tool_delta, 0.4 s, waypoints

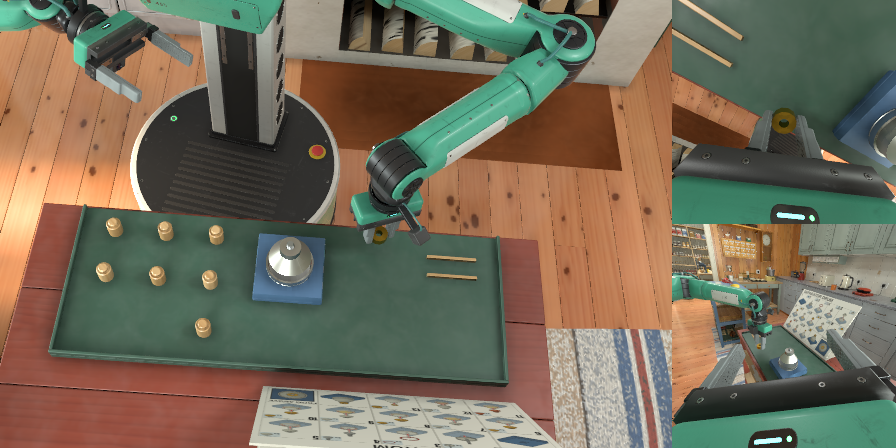R -202 916 750, 83 7 -55, -52 -25 -82, 110. L 160 1173 628, 0 100 0, -95 0 -32, 31. Base. Camera 1233, 6 88 48, 100 -7 0

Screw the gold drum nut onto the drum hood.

R500500500500500500500 L496590425500500449469 B500500500
